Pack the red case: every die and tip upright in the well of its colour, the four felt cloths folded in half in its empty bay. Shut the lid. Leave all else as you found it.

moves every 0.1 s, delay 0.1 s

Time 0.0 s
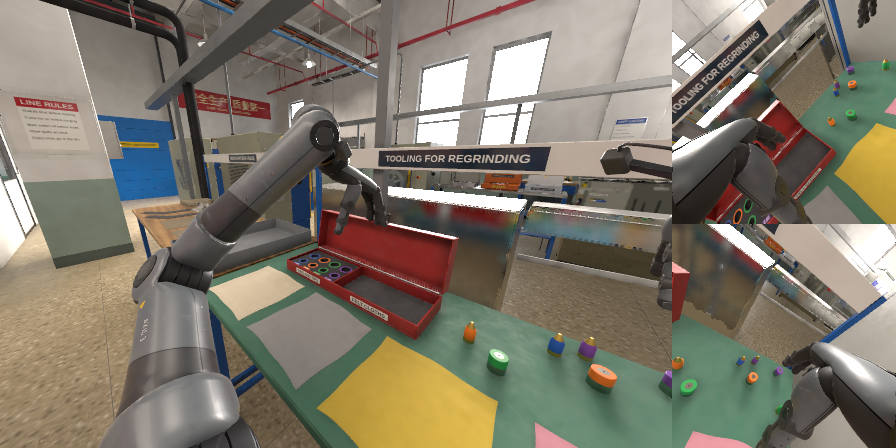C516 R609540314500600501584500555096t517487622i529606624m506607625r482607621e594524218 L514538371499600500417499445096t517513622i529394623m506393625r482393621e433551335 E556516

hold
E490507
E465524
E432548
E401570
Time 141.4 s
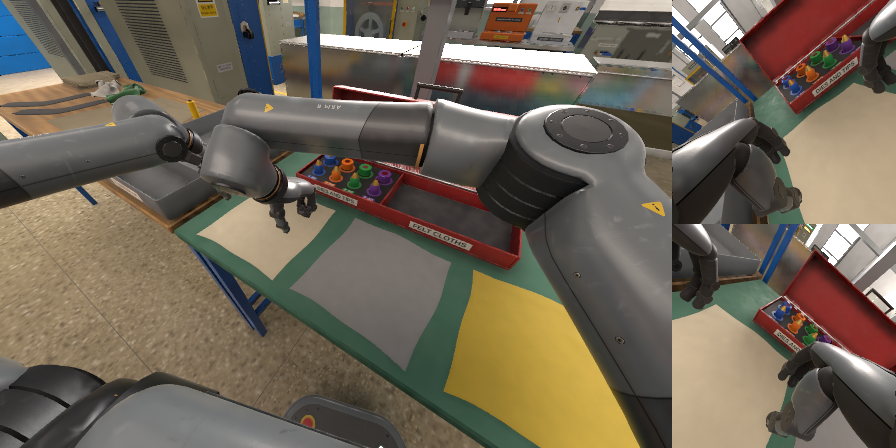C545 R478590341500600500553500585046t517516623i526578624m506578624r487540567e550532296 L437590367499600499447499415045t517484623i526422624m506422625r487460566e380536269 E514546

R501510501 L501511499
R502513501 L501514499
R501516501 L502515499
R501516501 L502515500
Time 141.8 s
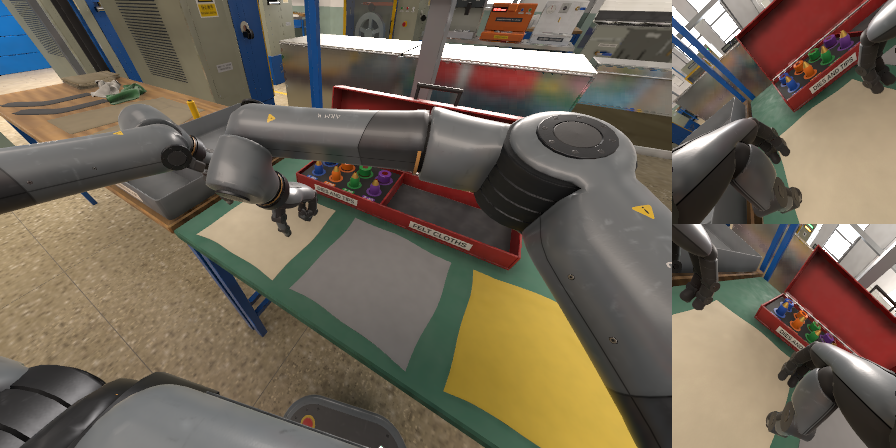C545 R478594341500600500553500585046t517516623i526578624m506578624r487540567e550534297 L438595366499600499447499415045t517484623i526422624m506422625r487460566e381536269 E514546

R501513501 L501513500
R501509500 L501509500
R500505500 L501505499
R500503500 L501502499
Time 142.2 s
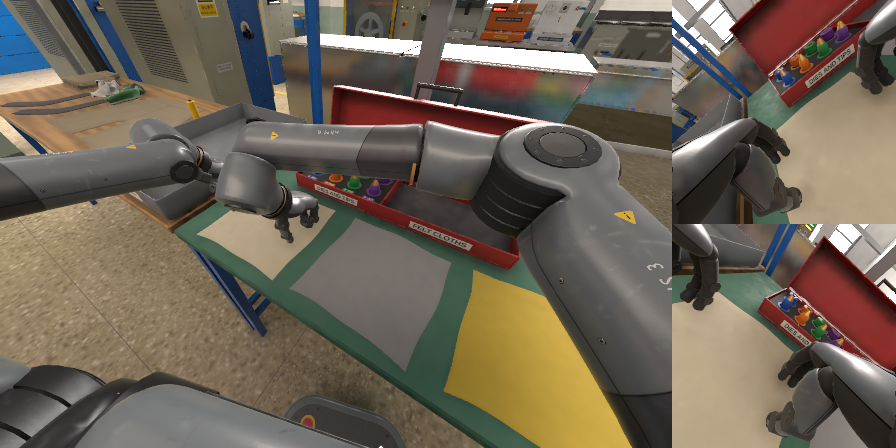C545 R479600342500600500553500585046t517516623i526578624m506578624r487540567e550536297 L438600366499600499447499415045t517484623i526422624m506422625r487460566e381535270 E514546

hold
L500500500
L500500500
hold
L500500500
R500501500 L500501500
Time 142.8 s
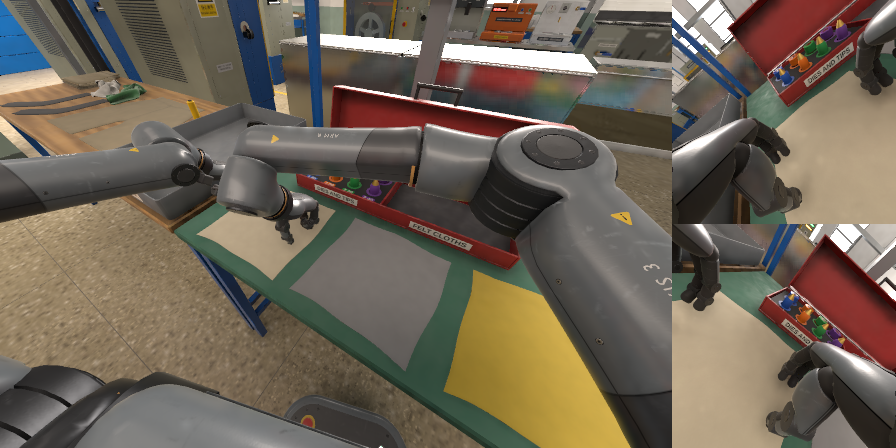C545 R479600342500600500553500585046t517516623i526578624m506578624r487540567e550536297 L438600366499600499447499415045t517484623i526422624m506422625r487460566e381535270 E514546

R500503500 L500502500
R500504500 L500503500
R500503500 L500503500
R501503500 L500503500
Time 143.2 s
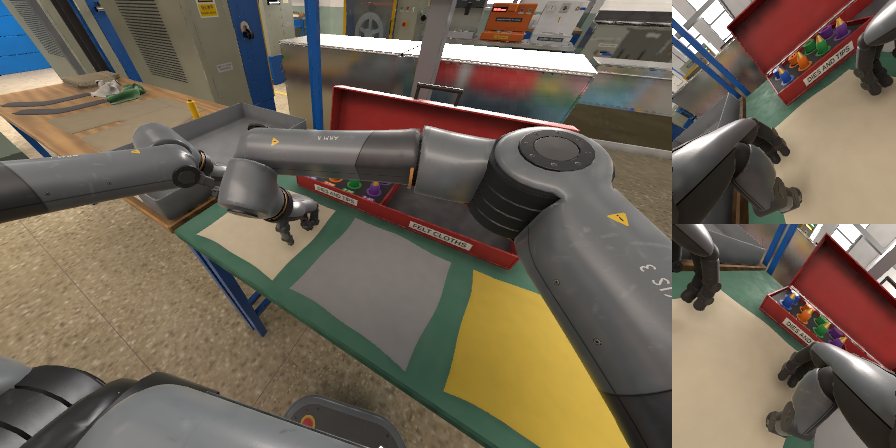C545 R479601342500600500553500585046t517516623i526578624m506578624r487540567e550537297 L438601366499600499447499415045t517484623i526422624m506422625r487460566e381534270 E514546

R501503500 L500503500
R500503500 L500503500
R500503499i500501500 L500503500
L500504500
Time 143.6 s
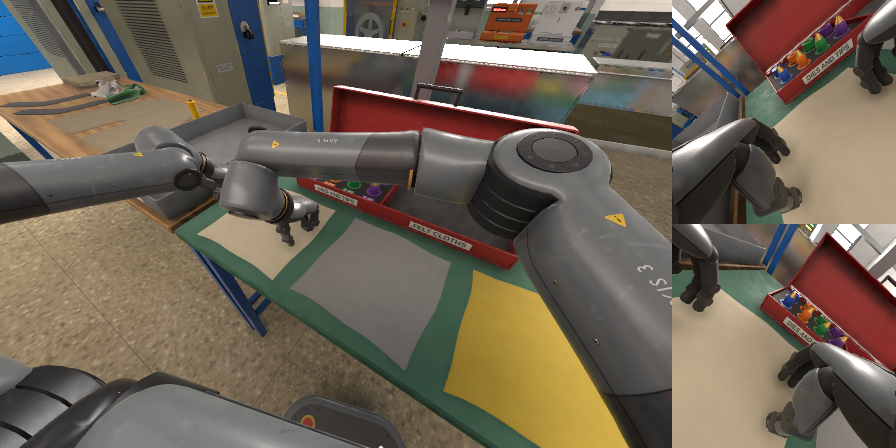C545 R479602342500600500553500585046t517516623i526578624m506578624r487540567e550537298 L438603366499600499447499415045t517484623i526422624m506422625r487460566e382534271 E514546

L500504500
Rm500500501 L501503500
L500503500m500499500
R500504500t500499501i500501501 L500504500
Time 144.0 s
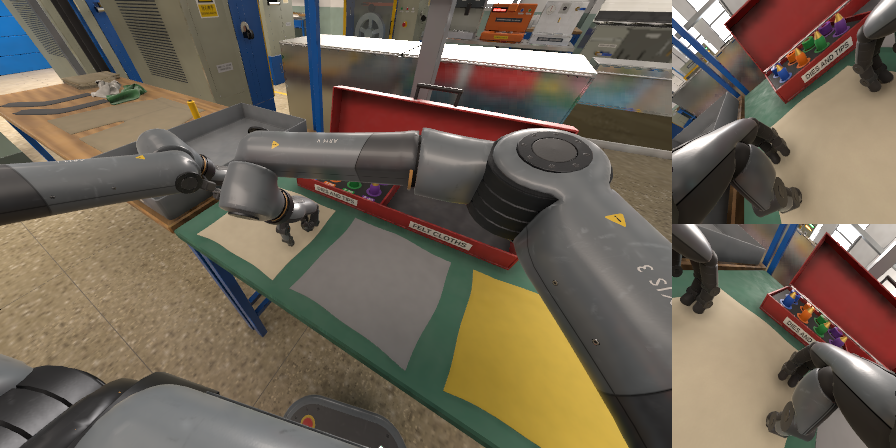C545 R479602342500600500553500585046t517516623i526578624m506578624r487540567e550537298 L438604366499600500447500415045t517484623i526422624m506423624r487460566e382534271 E514546

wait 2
R500504500 Lm500498501
Ri500501500
Rt501498500 Li500500501
Rt500503500i500496500m500497500 Lt500497501i500502501m500501501
Rt500505500i499494500m500495500 Lt500495500i500505500m500504500
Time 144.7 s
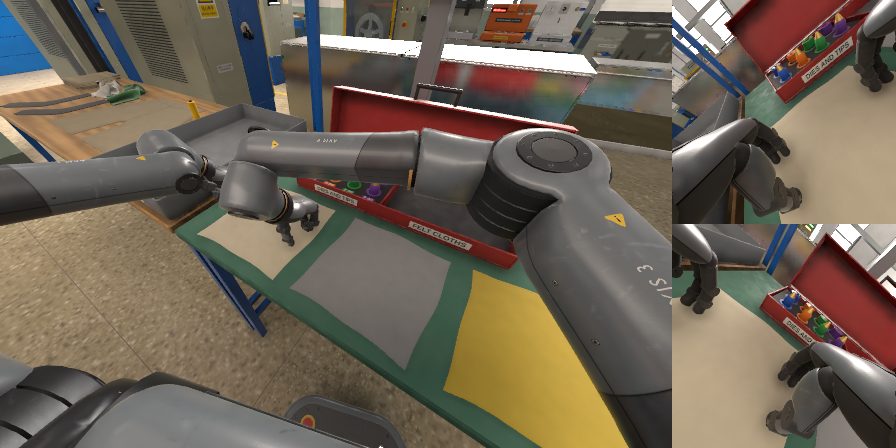C545 R479602342500600501553500585045t517516624i526578625m506578625r487540567e549537298 L438603367500600500447500415045t517484623i526423625m506423624r487460566e382534271 E514546

R500503500 Li499506500m500505500
Rt500506500i499493500m500494500 Lt500494500m500505500
Rt500506499i499493499m500500499 Li499506500m500505500
Rt500506499i499492499 Lt500495500i499507499m500505500
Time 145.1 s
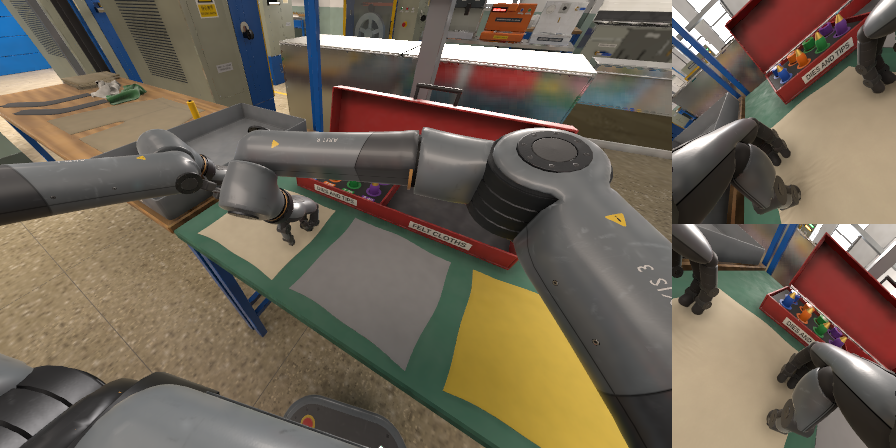C545 R479602342500600501553500585037t516520624i526573625m506575624r487540567e549537298 L438603367500600500447500415037t516480624i526425625m506428625r487460566e382534271 E514546

Rt500506499i500496499 L498504498t500495500i500503500m500505500
Rm500501500 Lt500494499i500502499m500505500
Rt500504500 Lm500505500
R499504499i500498499 Lt501494500m500505500
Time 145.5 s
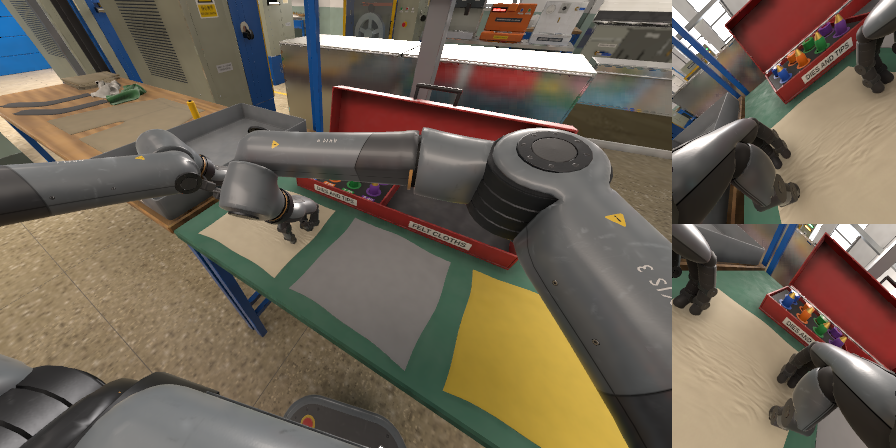C545 R479602342500600501553499585035t516524623i526573625m506577624r487540567e549537298 L438603366500600500447500415030t516476624i526426625m506432625r487460566e381534271 E514546

Rt500504500 Lm500503500
Ri500499500 Lt500496500m500501500
R500503500500500500500t500504500 Lt500495499i500499500
Ri500501500m500500501 L499505500t500494499
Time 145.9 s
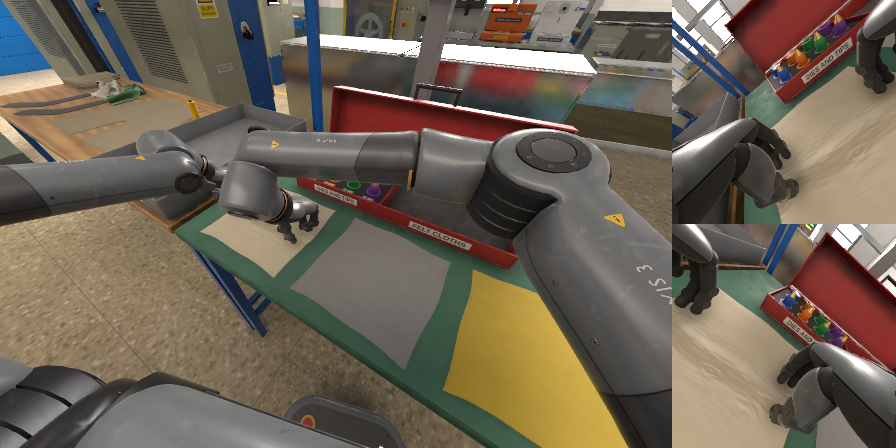C545 R478602342500600500553500585032t516526624i526572625m506578624r487540567e549537298 L438603367500600500447500415026t517473624i526427624m506432625r487460566e382534271 E514546

Lt500495500
Rt501504500 Lm500501500
R501504501 Lt500496500
Rt500505500 L499505500t500495500
Rt500506500 Lt500494499
R501504502t501508498i500498500m500496499 Lt501492498i500503500m500504499
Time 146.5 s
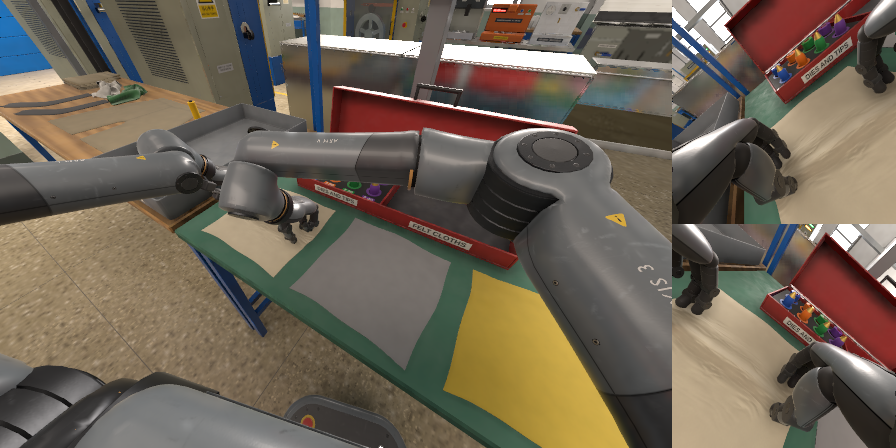C545 R478602342499600500553500585031t516528625i526572624m506578625r487540567e550537298 L438603367499600500447500415023t516469624i526426624m506432625r487460566e382534272 E514546

R501504502t502523492i499489498m500488497r500500498 L499504501t503477491i499511498m500512495r500500498
Rt504536484i499482496m500480494r500500497 Lt505465484i499518496m500519492r500500497
Rt505536482i499482495m500482494 L499504500t504467482i498519495m500517492
Rt503522489i499487496m500487496r500500497 Lt503480489i499514496m500512495r500500497
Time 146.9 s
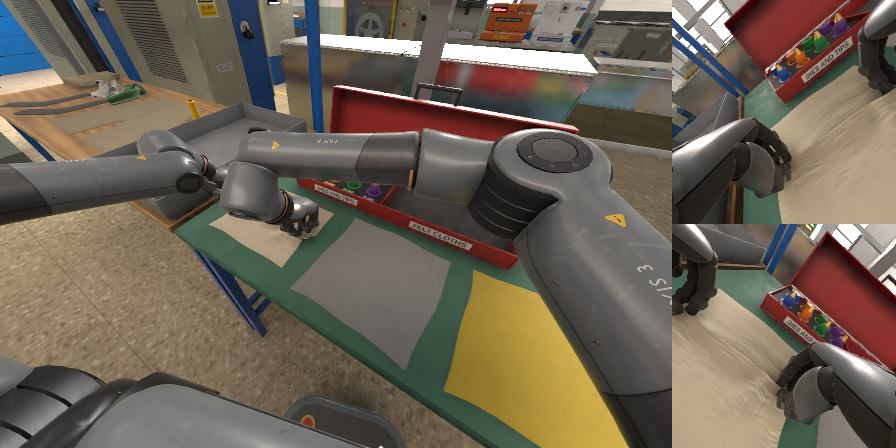C545 R479602342499600500553500585000t517551616i525563623m506562621r487540564e550537298 L438604366500600500447500415000t519448617i525435623m506443621r487460564e382534271 E514546

Rr500500497 L499503499r500500497
R501503501t504517491i499485495m500492498 L500504500t502482490i499513496
Rt504518490i499483495m500490497r500500497 Lt502481489i499514496m500512495r500500497
R500503500t504519489i499483494 L498504499i499514495m500513494
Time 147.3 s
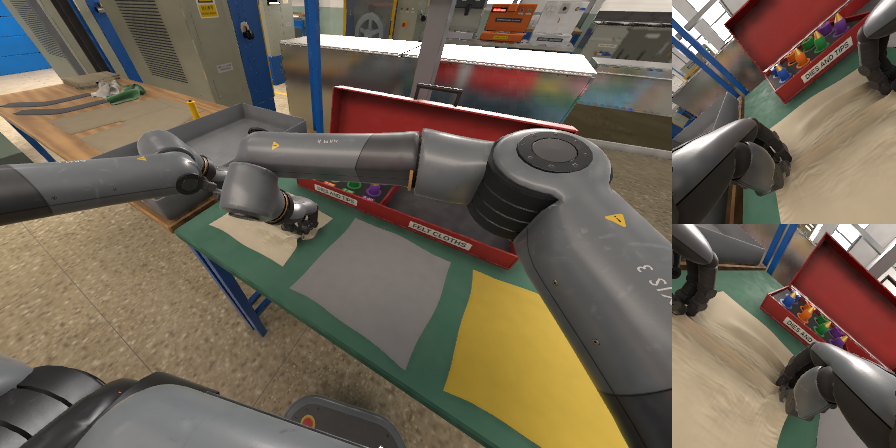C545 R479602342500600501553500585000t517552617i525562624m506561621r487540561e550537298 L438604367500600500447500415000t519447618i525436623m506443622r487460561e382534271 E514546

R500504500t504520489i499483494m500490496r500501497 Lt502480488i499515495r500499497
Rt505521488i499482493m500489496 L499505500m500513494
Rr500501498 Li499516495r500499498
R500504500t505521487i498481493r500501498 Lt503479488r500499498
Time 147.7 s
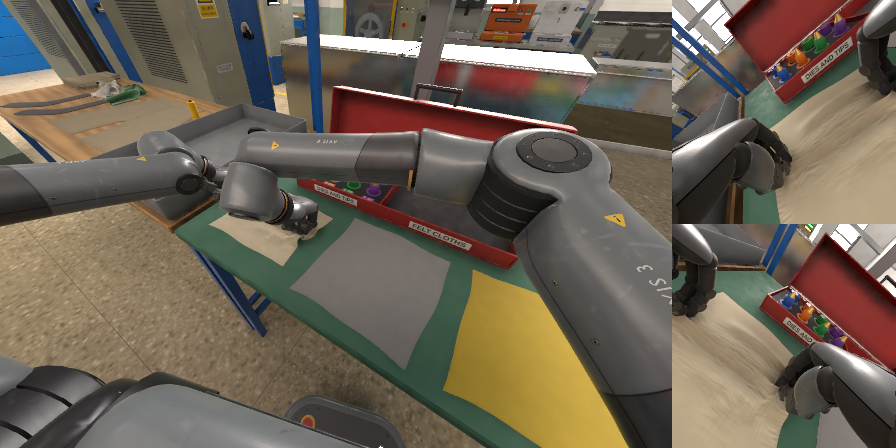C545 R479602343500600501553499585000t517552618i525562624m506560622r487541558e549537298 L438604367500600500447500415000t519448618i525436623m506444622r487458558e382534271 E514546

Rt505522487m500489495 L498504500t503479487m500514493
Rr500501499 Lt503478487r500499499
R500503499m500488495 Li499517494
Ri498480492r500501500
R500504500t505523486 Lt503478486m500515492
hold
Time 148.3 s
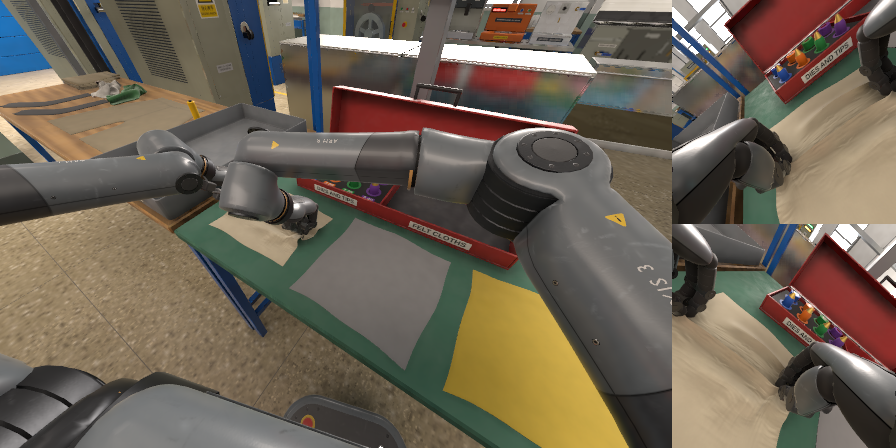C545 R479602343500600501553499585000t517553619i525562625m506559622r486543556e549537298 L438604367500600500447500415000t520447618i525436624m506445623r486457556e382534271 E514546

Rm500488494
hold
Ri498479492 Lt503477486
hold
Rt505524485m500487494 L499504500
R501504499 Li499518494
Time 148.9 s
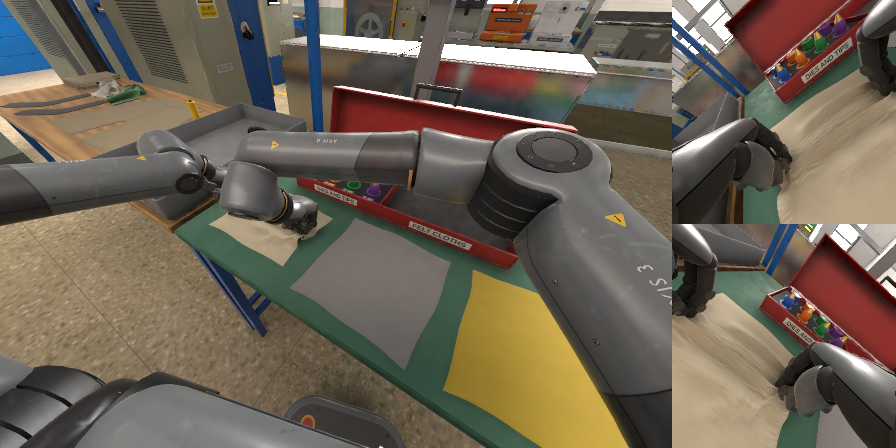C545 R479602342500600501553499585000t517552619i525561625m506559622r486543556e549537298 L439604367500600500447500415000t520445618i525437624m506448622r486457556e382534271 E514546

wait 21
R500502499 L499502499
R500499499 L499499499
R501494499 L499494500
R501489499t505520487 L499489500
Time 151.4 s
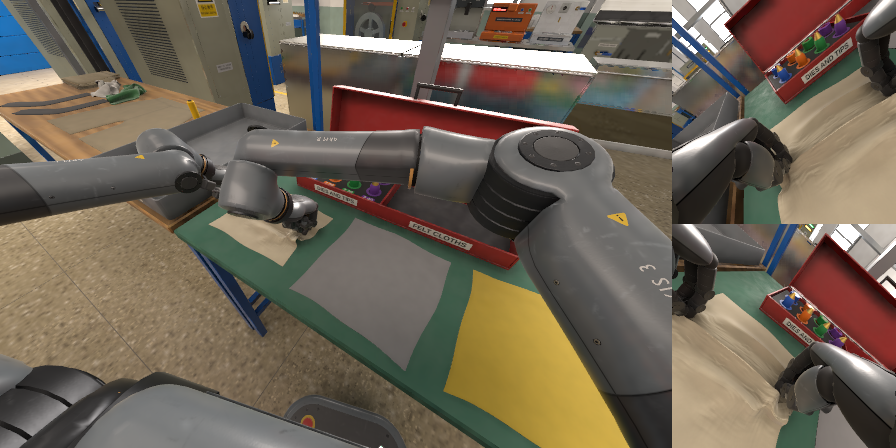C545 R479600342500600500553500585000t517556617i524557624m506555621r486543556e550536297 L438602366500600499447499415000t518442617i525437624m506455618r486457556e382534270 E514546

R500483499m500491496 L499483499m500507497
R500481499t500486506i500500501m500505504r500497510 L500481499t504482488i499518493m500504499
R500486500t500487507i500497501m500502504 L500487500
Rt500487506i500495500m500501503 Lt499517507i500499501m500490507r500501502
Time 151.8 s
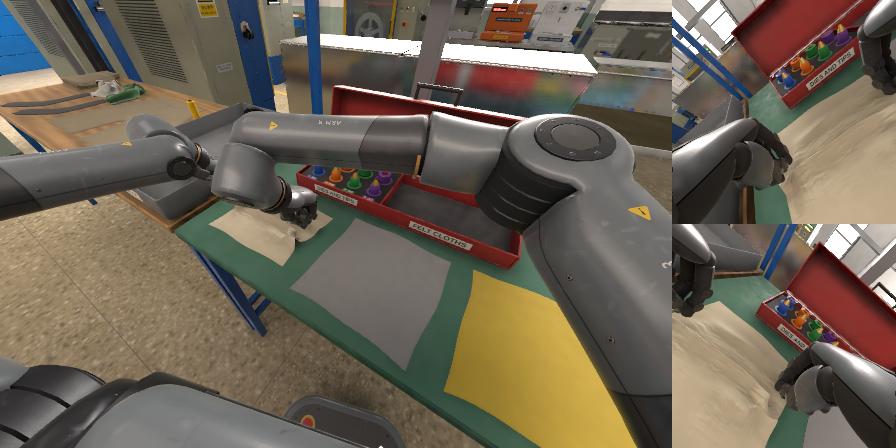C545 R479594342500600500553500585000t517553619i525560626m506556623r487540564e550533297 L438596366500600500447499415000t518442617i525437624m506456618r486457556e381536269 E514546

Rt500489504i499492499m500498502r500500503 L500500500t499512507i500503501m500495507r500502511
Rm500497501 L501500500t498512506i500504500m500494506
Rt500491502i500495499m500502501 Lt498510503i499507499
Rt500495501i500495498m500502500r500500499 Li499508499r500500502
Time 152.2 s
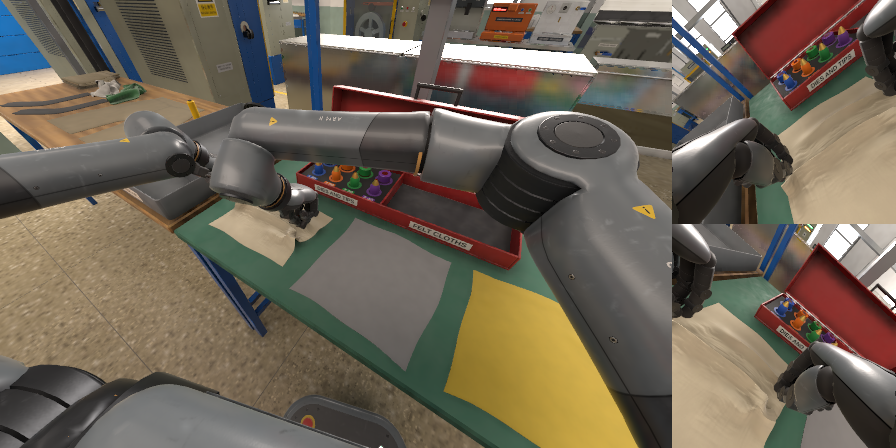C545 R479594342500600500553500585000t517550621i524557626m506552624r487540567e550533297 L438596366499600499447499415000t519451622i525439625m506453623r487459567e381536269 E514546

Rt500495501r500500498 L500500500t498510501m500493501
R500499500t499487503i500503500m500509502 L500499500t498514501i500500499m500487501
Rt499470504i502518501m500518502r500501500 L500498501t498518502i501492500m500483502
R500498501t498459503i503528501m500529502r500500502 L501498501t499519501i501485500m500482501
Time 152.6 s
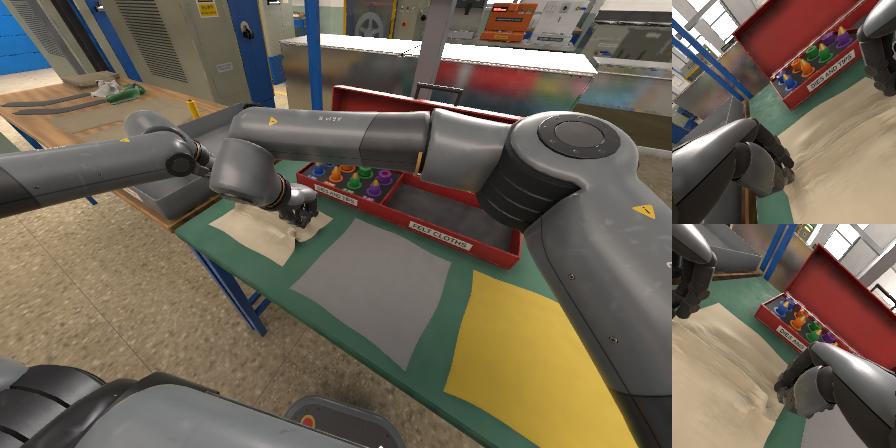C545 R479594342500600500553500585017t516532624i525566627m506565626r487540565e550533297 L438595366499600499447499415012t517467624i525438625m506438625r487459567e381536269 E514546

R500498501t500466500i502521500m500527500 L501498502t500519500i502483500m500482500
R500498501t500480499i501515498 L501498502t500519500i502482500m500482500
R500498501t501492499m500508499 L501498502t500517500i502484500m500484500
R500498501m500502499 L501498501
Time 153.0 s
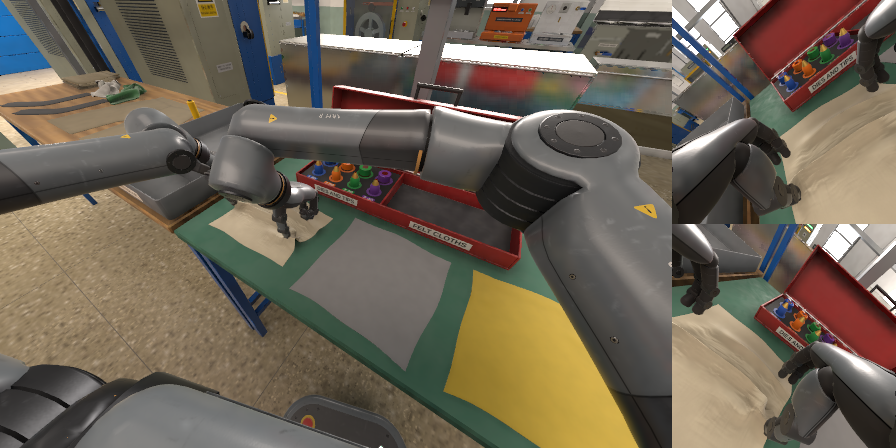C545 R479593342500600500553500585063t516507623i527586625m506587625r487540567e550533297 L439595367499600499447499415055t517489624i527417625m506417625r487459567e381535270 E514546

R500498501 L501497501
R500498501t500500501 L501497502
R500498501t500501501i500499500m500499500 L501498502
R500499502 L501499502
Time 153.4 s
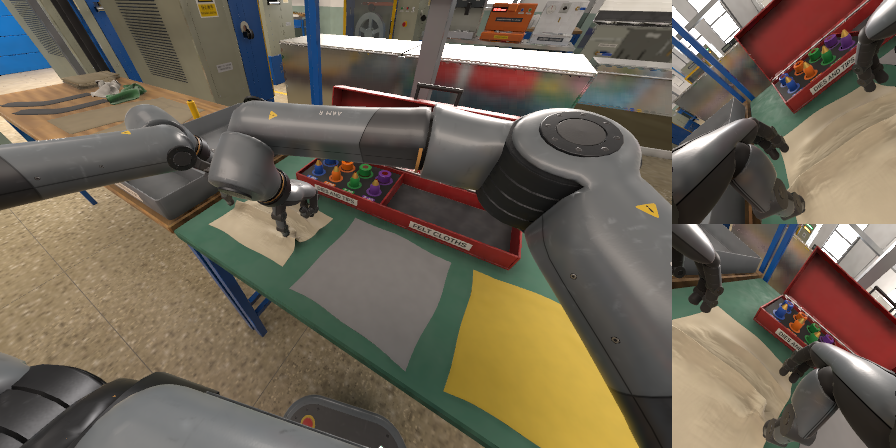C545 R479592343500600500553500585063t516507623i527587625m506587625r487540567e550532296 L439594368499600499447499415062t517492624i527414625m506414625r487459567e382534271 E514546

R500499502 L501499502
R501500502 L502500503
hold
R501501502 L501501502
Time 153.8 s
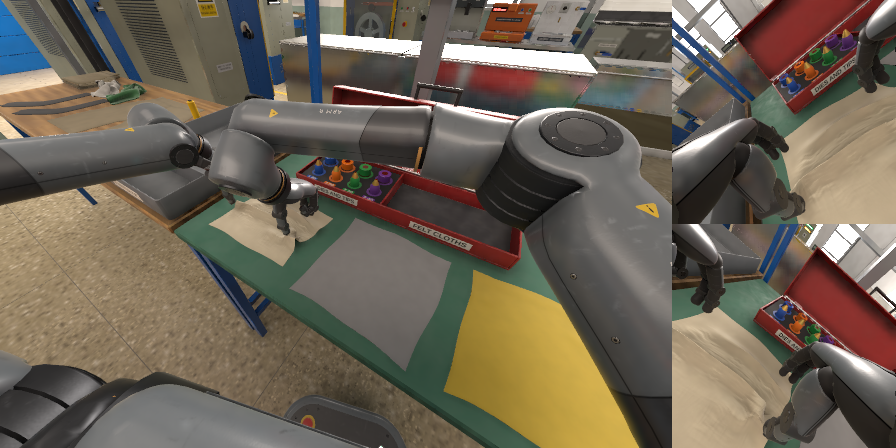C545 R479592344500600500553500585062t516508624i527586625m506586625r487540567e550532296 L440594369499600499447499415062t517493624i527414625m506414625r487459567e383532272 E514546

R500502501 L501502502
R500502501 L501502502
R501502501 L501502501
L501501501
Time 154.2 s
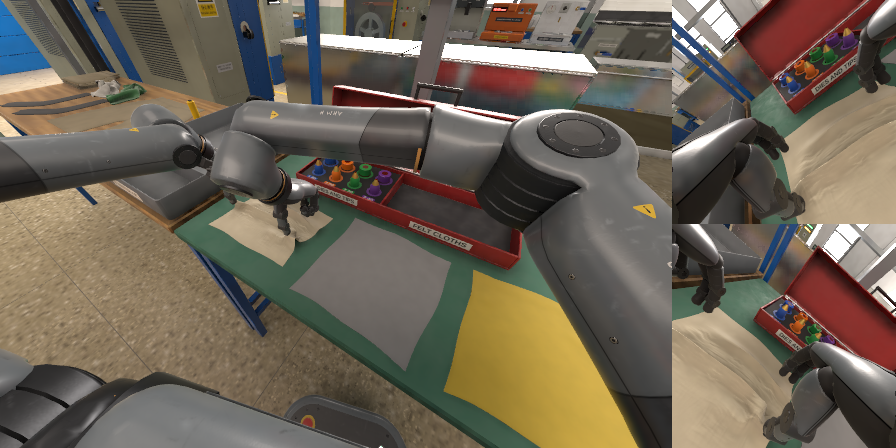C545 R479593344500600500553500585062t516508624i527586625m506586625r487540567e550533297 L440594370499600499447499415062t517493624i527414625m506414625r487459567e384531273 E514546

hold
hold
hold
R500502500 L500502500
R500505500 L501505500
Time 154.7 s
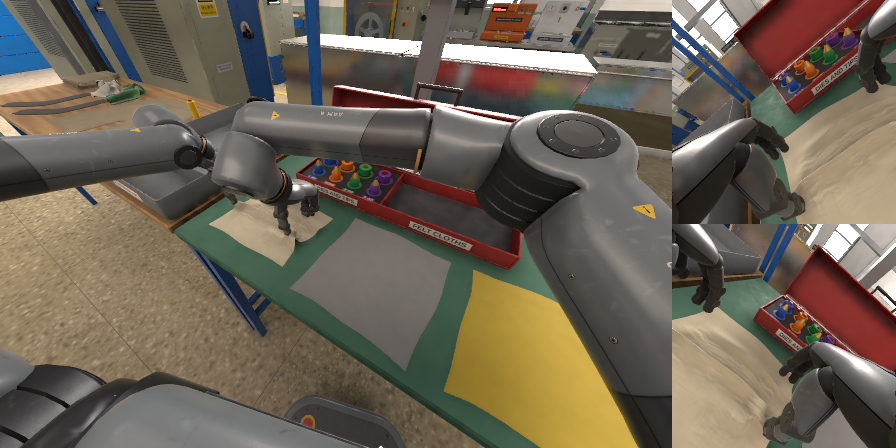C545 R479593344500600500553500585062t516508624i527586625m506586625r487540567e550533297 L440595370499600499447499415062t517493624i527414625m506414625r487459567e384530273 E514546

R500508500 L500508500
R499510500 L500510499
R499511500 L500511499
R500510500 L500511500
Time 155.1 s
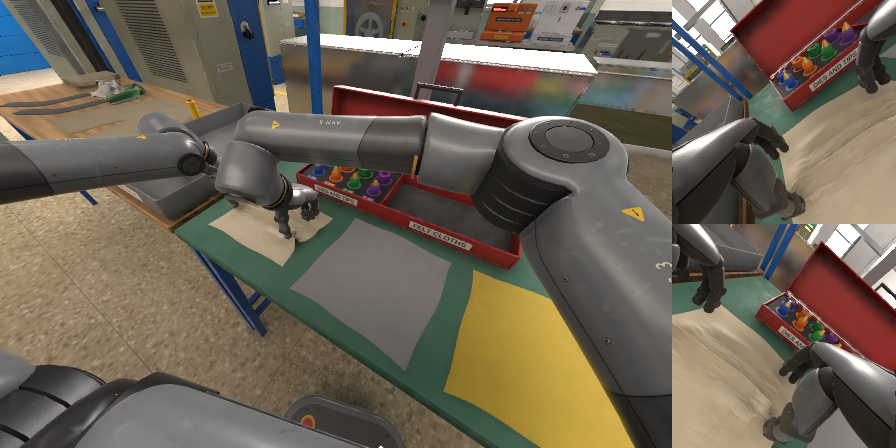C545 R479597344500600500553500585062t516508624i527586625m506586625r487540567e550535297 L440599370499600499447499415062t517493624i527414625m506414625r487459567e385530274 E514546

R500509500 L500509500
R500507500 L500506500
R500504500 L500504500
R500502499 L500502500
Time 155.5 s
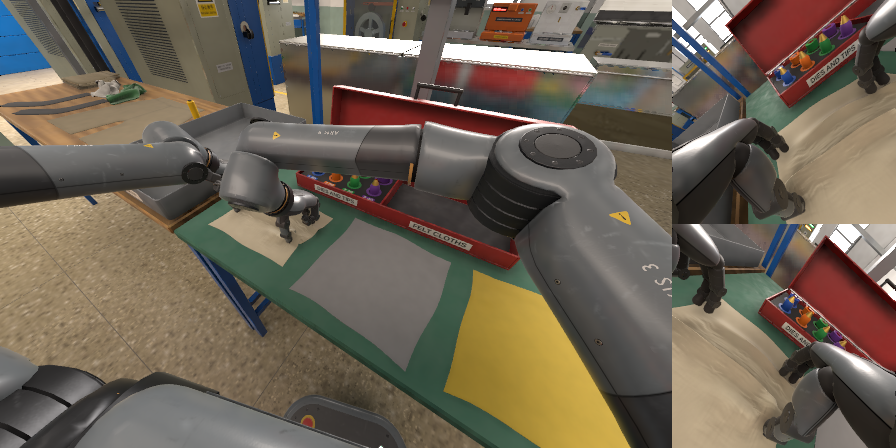C545 R479600345500600500553500585062t516508624i527586625m506586625r487540567e549536297 L440602370499600499447499415062t517493624i527414625m506414625r487459567e385529274 E514546

hold
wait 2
R500500500 L500501500
R500502500 L500502500
R500503500 L500503500
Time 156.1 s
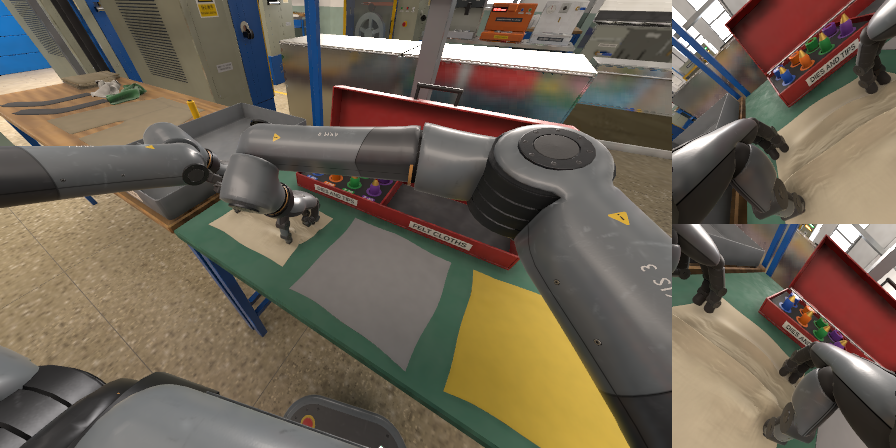C545 R479601344500600500553500585062t516508624i527586625m506586625r487540567e549536297 L440602370499600499447499415062t517493624i527414625m506414625r487459567e385529275 E514546

R500503500 L500503500
R500503500 L500503500
R500504500 L500503500
R500504500 L500504499m500499500
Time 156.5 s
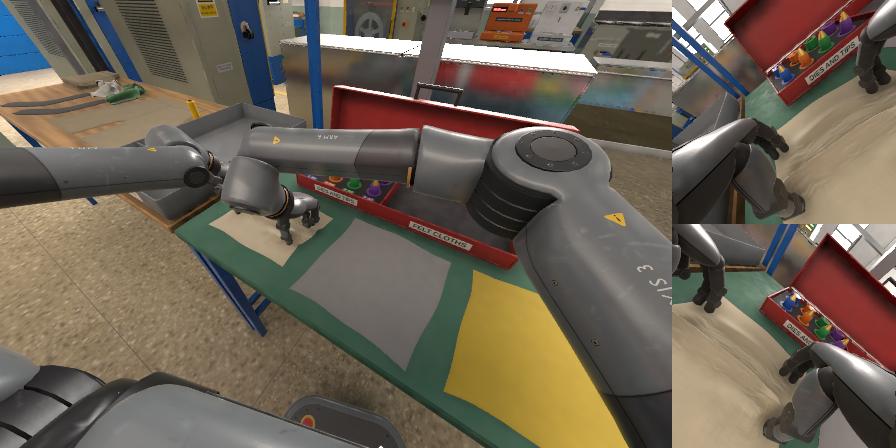C545 R479602345500600501553500585062t516508624i527586625m506586625r487540567e549537298 L440603370500600500447499415061t517493624i527414625m506415625r487459567e386528275 E514546

R500504500
hold
L500504500
Rt501500500i500500499
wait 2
Lm500498501
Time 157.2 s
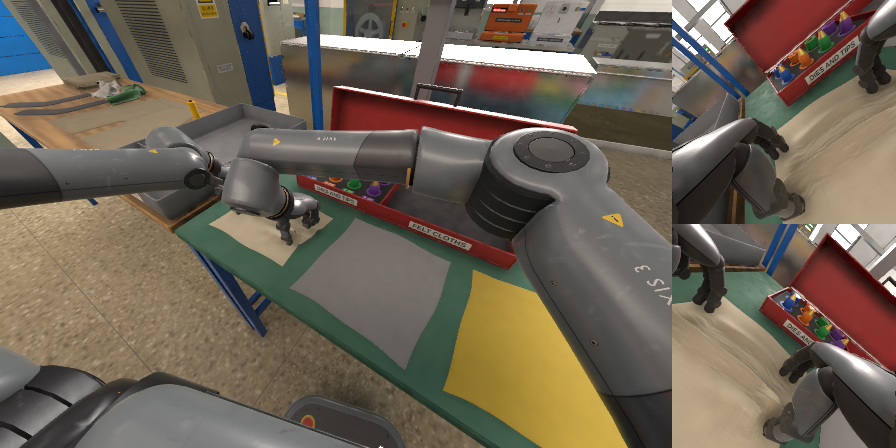C545 R479602345500600501553500585062t517508624i527586624m506586624r487540567e549537298 L440604370500600500447500415062t517493624i527414625m506414624r487459567e386528275 E514546

hold
Rt500505500i499493500m500494500 Lt500495500i500505500m500505501
Rt500511500i499488500m500489500 Lt500489500i499511500m500511500
Rt500512500i499487500m500488500 Lt500488500i499511500m500512500
Rt500512500i499488500m500501500 Lt500489500i499512500m500500499
R500503500t501500500i500496501m500499500 Lt500490500i499511500
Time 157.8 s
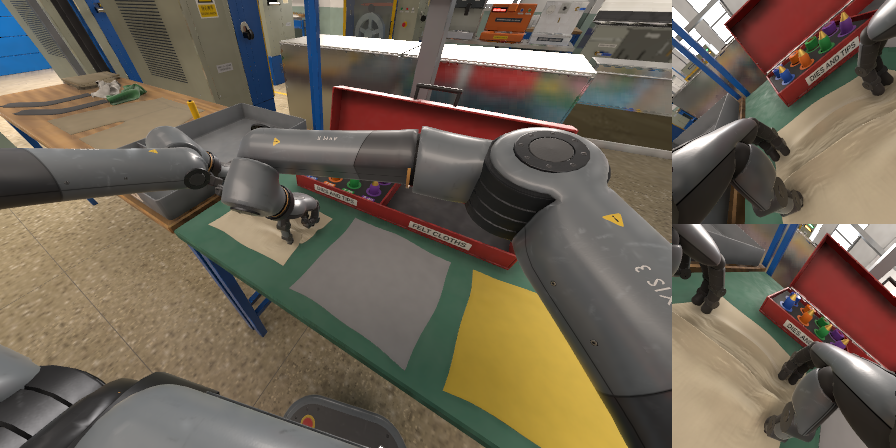C545 R479602345500600501553500585047t516514624i526573624m506581625r487540567e549537298 L440603370500600500447500415046t516485624i526425625m506421625r487459567e386528275 E514546

Rt501514498i500495499m500492498r500500498 Lt500494500i499506500m500495500
R501504501t503529493i499488497m500483496r500500497 Lt501495499i499506499m500508500
Rt504541487i499482494m500478494 Lt502480494i499515496m500518497r500500497
Rt504537487i499483495m500482495r500500497 Lt504466488i498522494m500524494
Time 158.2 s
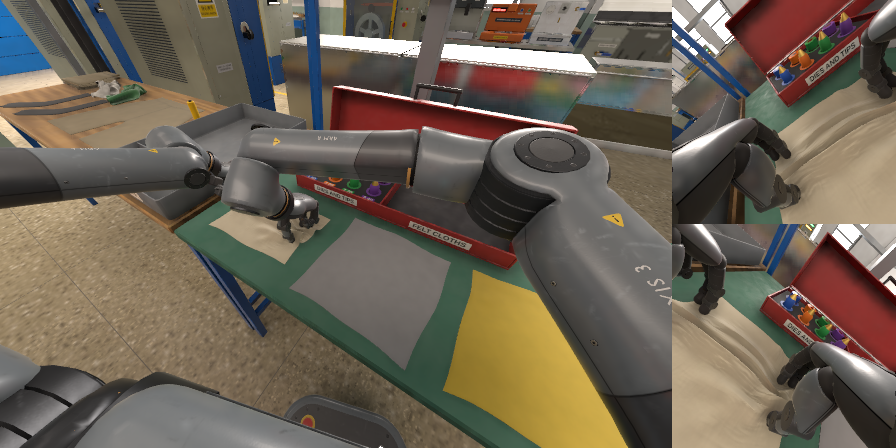C545 R479602345499600500553500585010t518538619i525561622m506566621r487540564e549537298 L440603370500600500447500415032t517475623i526428625m506425624r487459566e386528275 E514546

Ri499486496m500487497r500500497 Lt504466487i498523493m500520494r500500497
R500502500t502515494i499487497m500490498r500500497 Li499518495m500514496r500500497
Rt501512496i499488497m500491498r500500497 L499503499t502486494m500509498r500500497
Rt501508498i499489498m500493499r500500497 Lt501490497i499512497m500507499r500500497
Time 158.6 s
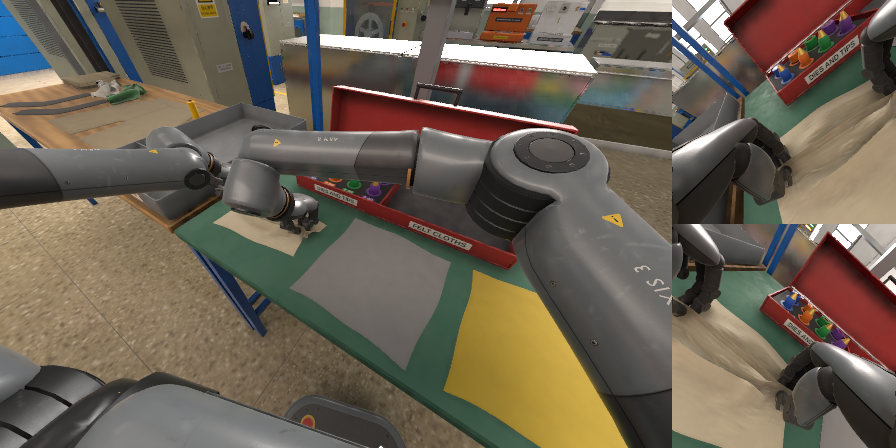C545 R479602345499600501553500585001t519543618i525559623m506561622r487540561e549537298 L440604370500600500447500415000t519457618i525441623m506439621r487459562e386528275 E514546

Rt500503500i499492499m500495500 Lt500495499i499510498m500505500r500500497
Rt499500501i499493499m500497500r500501498 L499505499t500499501i499508499m500503500
Rt499498502i500495499m500498500r500501498 Lt499502502i499506499m500503500r500499497
Rt499497502i500496500 L499505499t499503502m500502500
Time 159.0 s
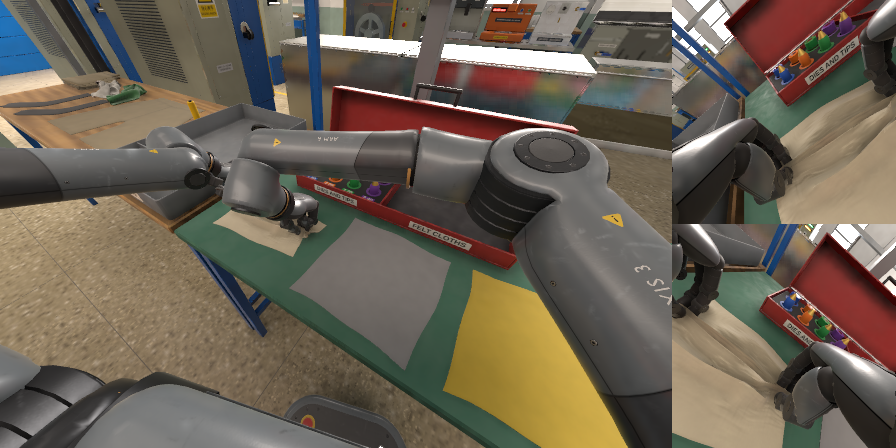C545 R479602345499600501553499585003t518540621i524557624m506560623r487541558e549537298 L440604370500600500447500415001t518459620i524443624m506440623r487459559e386528276 E514546

Rt499496502i500497500m500500501r500502499 Lt499503502i500504500m500501501
Ri500498500r500501501 Lt499504502i500503500m500500501r500499500
Rt500497501r500500502 Lt499504502r500500501
Rr500499504 L498505498r500500503
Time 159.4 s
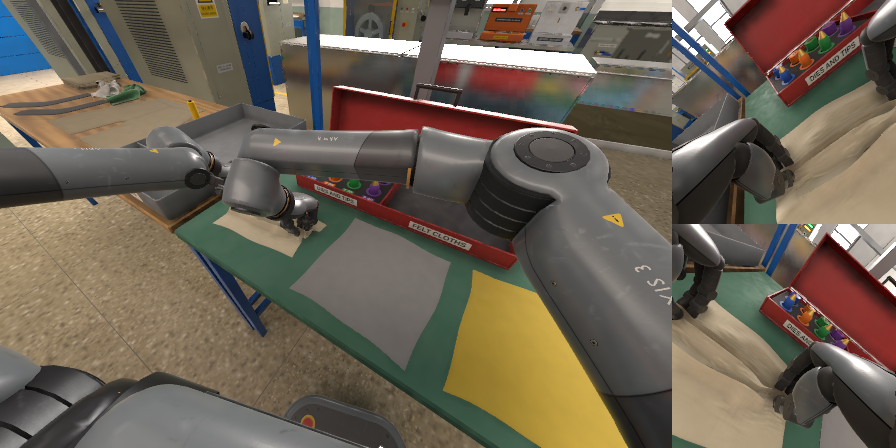C545 R479602345499600501553499584005t517537622i524557624m506560624r487542558e549537298 L440603370500600500447500415004t517462622i524444625m506440624r487458558e386528276 E514546

R500504499t500497501r500499504 Lt500503501r500501504
Lr500501504
Ri500499500r500499503 L499504499
Rt499497501 Lr500500502
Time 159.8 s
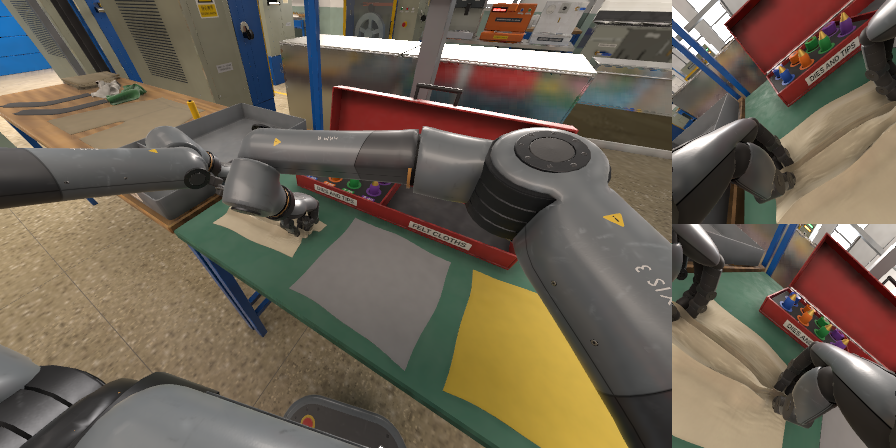C545 R479602345499600501553499585005t518536622i524556624m506560624r487541562e549537298 L440603370500600500447500415006t517464623i524443625m506440624r487459562e386528275 E514546

Rr500500502 Lt500501500r500500502
hold
Rr500500501 Lr500500502
Rr500500501 Lt500501501
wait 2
Rt500501500i500498500m500499500 Lt500497499i500504499m500501500
R499503498t501512496i499492498m500494498r500500499 L498505498t501486495i499510497m500507498r500500499
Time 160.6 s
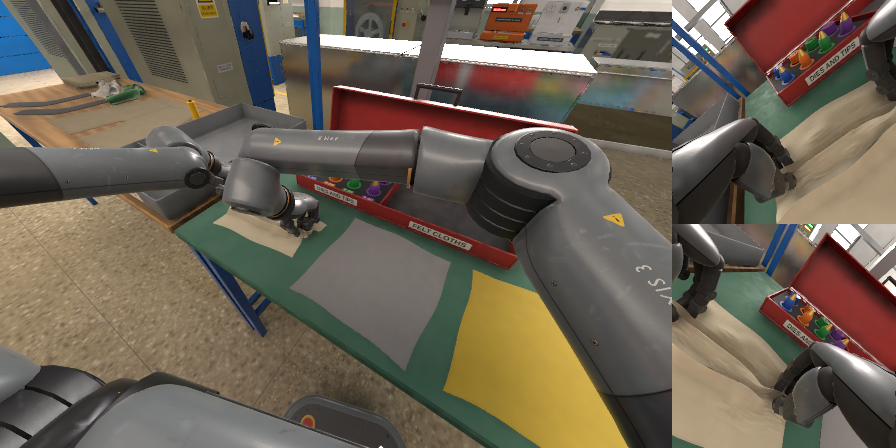C545 R479602345499600501553499585006t517535623i524556624m506560624r487541565e549537298 L440603370500600500447500415007t517465624i524443625m506440624r487459565e386528275 E514546

Rt503525489i499485494m500487494r500500497 Lt503473488i499517493m500513494r500500497
R499504499t505533482i498479490m500483491 Lt505466482i498522490m500517491
Rt505532483r500500497 L499504499r500500497
Rr500500497 Lr500500497
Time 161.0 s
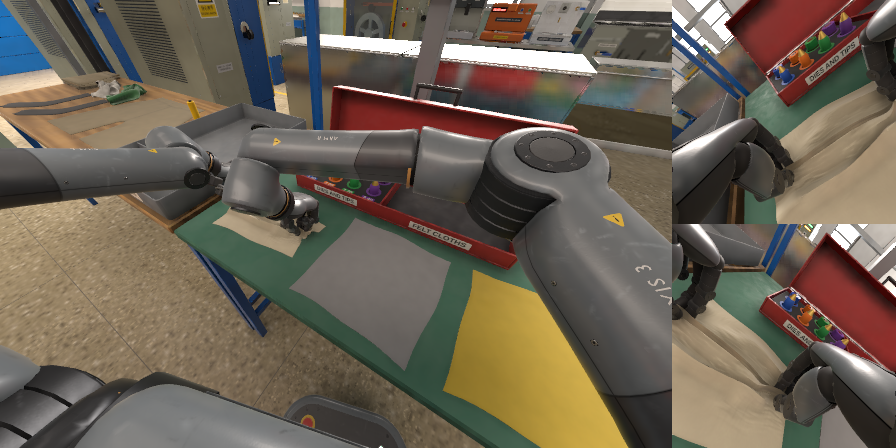C545 R479602345499600501553499584000t517539622i524555625m506557623r487541562e549537298 L440603370500600500447500415000t517460622i524445625m506444623r487459562e386528275 E514546

Rt505532483i498479490m500484492 Li498522490
Ri498478490r500501497 Lt505468483m500516492r500500497
Li498523490
Rt505533482m500483491r500501498 Lr500499498
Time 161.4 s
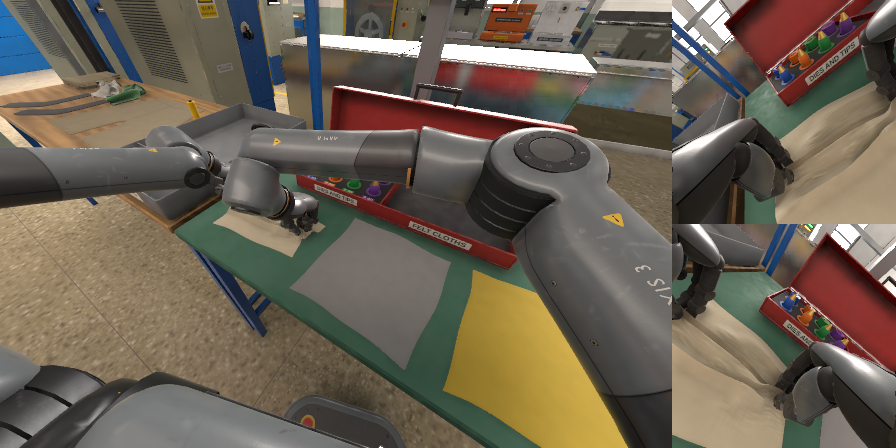C545 R479602345500600501553499584000t517539622i524556625m506556623r487541559e549537298 L440603370500600500447500415000t517460622i524445625m506444623r487459559e386528275 E514546

Rr500501498 Lt505467482i498523489m500517491r500499498
Ri498477490 L498505499i498523489
Rt505534482r500501499 Lr500499499
Rm500483491
hold
Rt505535481i498477489
R500504499m500483490 L499504499i498524489
R500503499 L499503499
R499501499 L499502499
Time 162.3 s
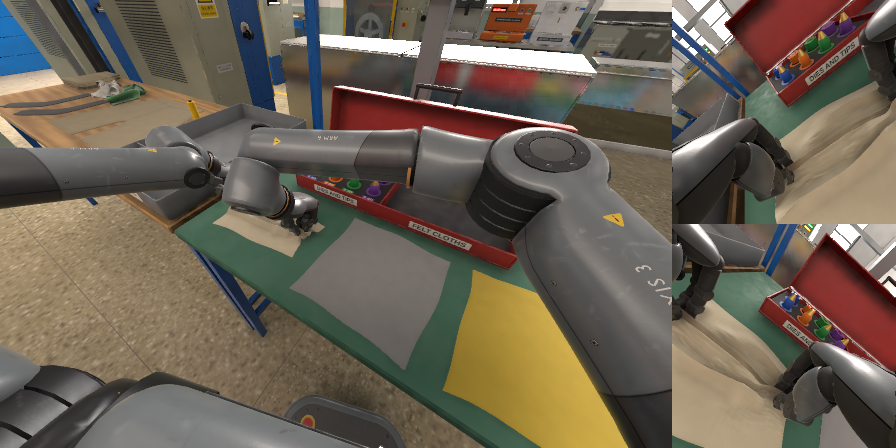C545 R479602345499600501553499585000t517539622i524554625m506555624r486543556e549537298 L440603370500600500447500415000t517460622i524446626m506445623r486457556e386528275 E514546

R499499499 L499500499t505465481
R500496499 L499497500m500516491
R500493499 L499494500
R500492499 L499492500m500516491
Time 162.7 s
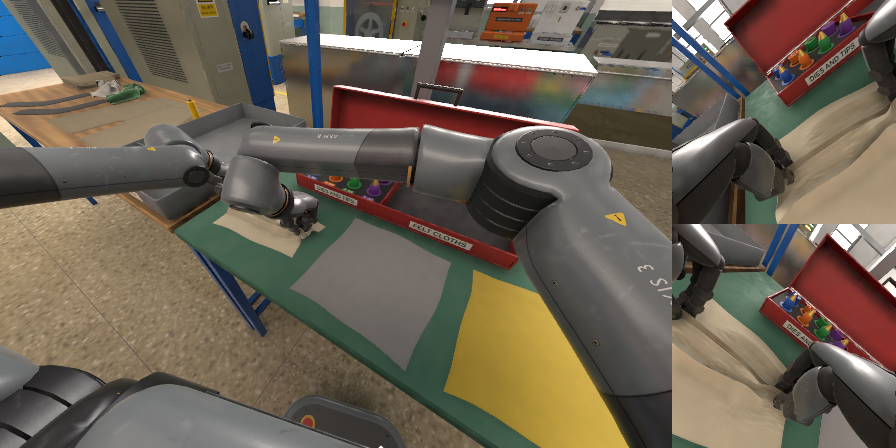C545 R479601345500600500553500585000t517539622i524555625m506555624r486543556e549536297 L440602370499600499447499415000t517460622i524446626m506446623r486457556e385529274 E514546

R500492499 L500492500i498524489
R500492500 L501492500
R500493500 L501492500m500516491
R501493500 L500492499
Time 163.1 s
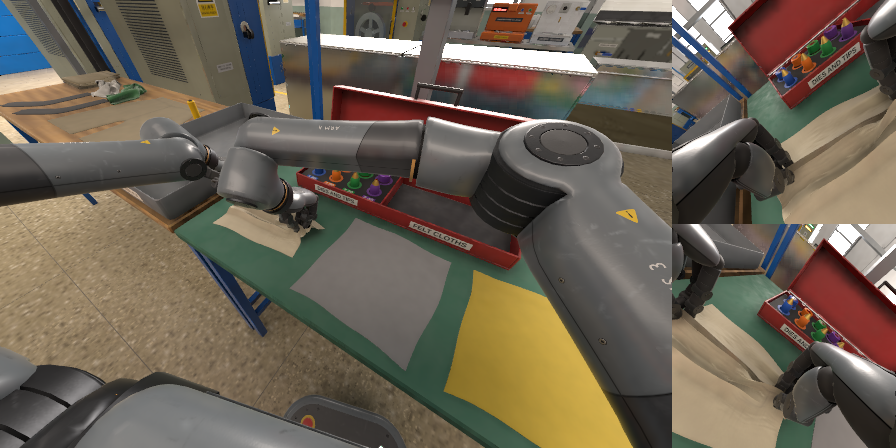C545 R479597344500600500553500585000t517539622i524555625m506555624r486543556e549534297 L440599370500600499447499415000t517461622i524446626m506446623r486457556e385530274 E514546

R501493500 L500492499i498524488m500516491
R500492500 L500492500
R500492500 L500493500
R500493500 L500494500
